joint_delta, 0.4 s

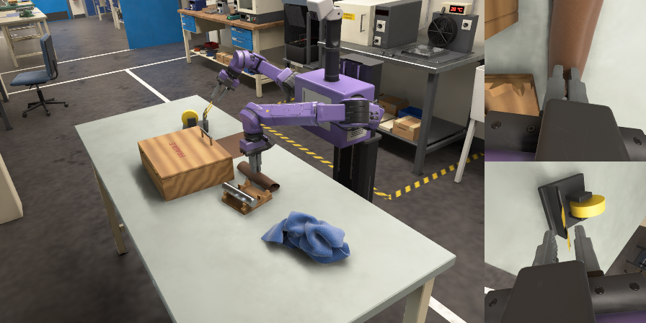R joints 151 80 60 133 -60 -116 19, 447 -335 1039, 57 -25 -78, 72 -31 62, 25. L joints 121 37 65 91 -35 -101 -9, 536 170 926, 0 0 -100, -100 -3 0, 8. Torso joints 625. Base. Camera 1118 1264 1644, -38 -79 -48, -88 47 -8

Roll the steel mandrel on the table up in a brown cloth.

R499499500499500501499500 L486479500454502498478501 B500500500
